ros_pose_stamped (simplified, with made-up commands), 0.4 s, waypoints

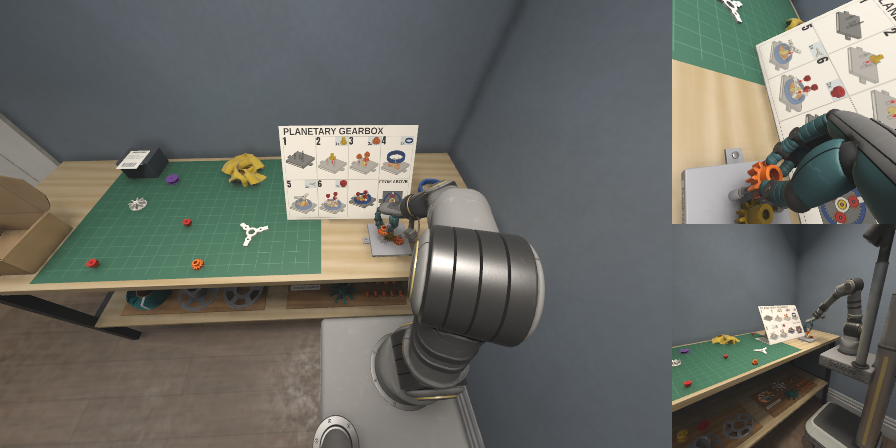R 404 -1 90, 0 0 -100, 74 67 0, 13, tips 13 25 104, 21 50 106, 5 51 106. Base. Camera 14 156 616, 61 -2 -79, -4 -100 0
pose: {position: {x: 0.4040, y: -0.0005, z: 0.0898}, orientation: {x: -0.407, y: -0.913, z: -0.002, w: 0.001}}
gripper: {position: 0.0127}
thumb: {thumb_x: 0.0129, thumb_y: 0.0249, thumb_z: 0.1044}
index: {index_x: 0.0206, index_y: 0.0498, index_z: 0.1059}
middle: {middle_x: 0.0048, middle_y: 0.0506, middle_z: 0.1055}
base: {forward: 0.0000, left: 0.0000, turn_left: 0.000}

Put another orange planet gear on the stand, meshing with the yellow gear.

pose: {position: {x: 0.3999, y: -0.0023, z: 0.0828}, orientation: {x: -0.407, y: -0.913, z: 0.000, w: 0.002}}
gripper: {position: 0.0000}
thumb: {thumb_x: 0.0137, thumb_y: 0.0312, thumb_z: 0.1031}
index: {index_x: 0.0200, index_y: 0.0458, index_z: 0.1044}
middle: {middle_x: 0.0052, middle_y: 0.0484, middle_z: 0.1044}
